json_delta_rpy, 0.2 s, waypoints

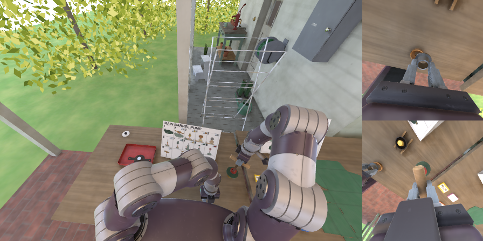R 395 -293 266, 0 0 -100, 84 -54 0, 23. L 219 -126 118, -20 -3 -98, 10 -99 1, 31. Base. Camera 23 4 959, 69 6 -72, 9 -100 0

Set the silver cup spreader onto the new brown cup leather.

{"right": {"position": {"x": -0.7, "y": 0.1, "z": 2.2}, "rotation": {"roll": -0.1, "pitch": 0.0, "yaw": 0.0}, "grip": 0.00}, "left": {"position": {"x": -36.4, "y": 3.5, "z": -23.9}, "rotation": {"roll": 0.0, "pitch": 0.5, "yaw": -2.3}, "grip": 0.00}, "base": {"forward": 0.1, "left": 0.0, "turn_left": 0.0}}
